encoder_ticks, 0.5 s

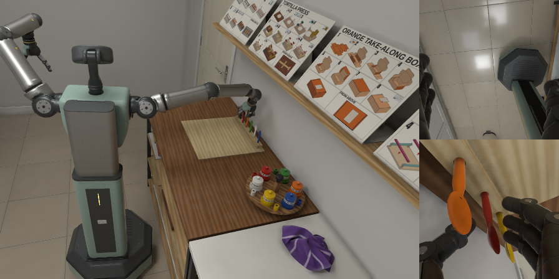R joints -28 108 -24 38 -23 62 10, 385 -883 98, 43 2 -90, 20 97 12, 31, tips 0 -25 145, 23 23 146, 0 24 146, -23 24 146. L joints -18 147 21 88 -84 53 -159, 490 412 319, 0 0 -100, 0 -100 0, 126, tips 0 76 145, 23 -74 147, 0 -74 147, -23 -74 147. Torso joints 684. Base. Camera -1278 -278 1104, 79 -18 -58, -14 -98 12
1734,3280,1774,2478,1785,2755,2161,31,0,-25,145,23,23,146,0,24,146,-23,24,146,1844,3718,2289,3044,1096,2653,242,126,0,76,145,23,-74,147,0,-74,147,-23,-74,147,684,0,0,2048

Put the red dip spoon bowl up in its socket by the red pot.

1649,3269,1830,2460,1837,2748,2201,15,0,-16,145,23,14,146,0,16,146,-23,14,146,1845,3717,2288,3045,1095,2652,241,126,0,76,145,23,-74,147,0,-74,147,-23,-74,147,684,0,0,2048
